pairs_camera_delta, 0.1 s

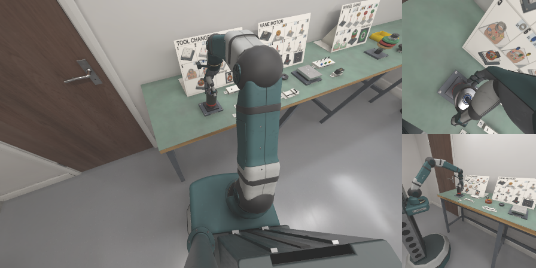R 56 -214 744, 20 90 38, -26 -33 91, 86, tips 15 -3 124, 24 98 125, 6 97 125. Base. Camera 1483, 0 -52 -85

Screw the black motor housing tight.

position x=-1 y=+1 z=-1 rotation rx=+0.0 ry=-15.2 rz=-24.7 grip=+1 index index_x=+0 index_y=+0 index_z=+0
